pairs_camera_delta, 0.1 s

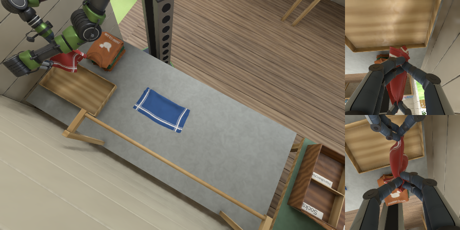R -623 -380 946, -10 19 98, -78 -62 4, 0, tips 0 -8 143, 12 4 146, -12 5 144. L -690 -291 985, 17 -15 97, -78 -62 4, 0, tips 0 7 144, 12 -3 146, -12 -2 146. Base. Camera 1157, 5 -24 -97

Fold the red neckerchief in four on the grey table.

R: position x=+20 y=+6 z=-2 rotation rx=-0.7 ry=+4.3 rz=+1.0 thumb thumb_x=+0 thumb_y=+19 thumb_z=-10 index index_x=+0 index_y=-17 index_z=-9 middle middle_x=+0 middle_y=-14 middle_z=-7 | L: position x=+27 y=-2 z=+21 rotation rx=+2.3 ry=+7.5 rz=+0.9 thumb thumb_x=+0 thumb_y=-23 thumb_z=-13 index index_x=+0 index_y=+18 index_z=-10 middle middle_x=+0 middle_y=+19 middle_z=-11 | base forward=+0 left=+0 turn_left=+0.0
